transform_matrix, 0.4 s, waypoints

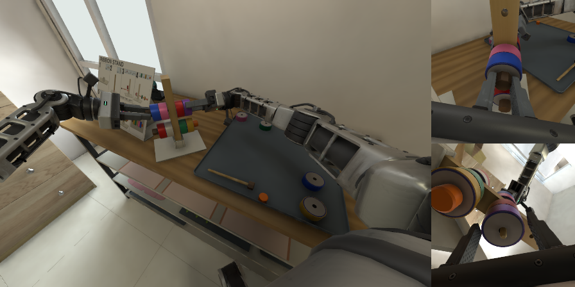R 592 -124 167, 3 100 1, -79 2 61, 71. L 596 15 171, 5 -94 -35, -97 4 -24, 22. Base. Head -23 42. Camera 117 -33 415, 69 -29 -67, -39 -92 0
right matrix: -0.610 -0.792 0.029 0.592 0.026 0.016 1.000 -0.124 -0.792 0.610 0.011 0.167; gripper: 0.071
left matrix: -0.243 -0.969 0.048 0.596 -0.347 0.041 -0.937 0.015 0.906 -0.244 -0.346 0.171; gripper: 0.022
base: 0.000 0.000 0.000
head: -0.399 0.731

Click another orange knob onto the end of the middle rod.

right matrix: -0.611 -0.791 0.021 0.594 -0.034 0.053 0.998 -0.184 -0.791 0.609 -0.060 0.176; gripper: 0.044
left matrix: -0.243 -0.969 0.048 0.596 -0.345 0.040 -0.938 0.015 0.907 -0.244 -0.344 0.171; gripper: 0.000
